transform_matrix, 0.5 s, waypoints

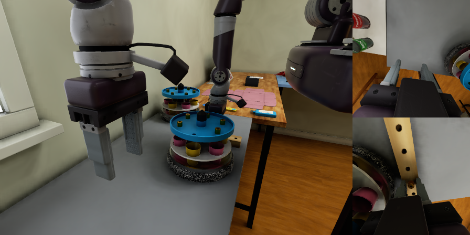R 340 -145 42, -1 0 -100, 0 -100 0, 27. L 383 340 212, 0 0 -100, -1 -100 0, 55. Base. Camera 209 515 370, 39 -84 -38, -91 -42 -1
right matrix: 1.000 -0.004 -0.007 0.340 -0.004 -1.000 -0.002 -0.145 -0.007 0.002 -1.000 0.042; gripper: 0.027
left matrix: 1.000 -0.013 0.001 0.383 -0.013 -1.000 0.000 0.340 0.001 0.000 -1.000 0.212; gripper: 0.055
base: 0.000 0.000 0.000

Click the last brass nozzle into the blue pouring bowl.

right matrix: 1.000 -0.004 -0.007 0.340 -0.004 -1.000 -0.002 -0.144 -0.007 0.002 -1.000 0.054; gripper: 0.000
left matrix: 1.000 -0.013 0.000 0.383 -0.013 -1.000 0.000 0.340 0.000 0.000 -1.000 0.212
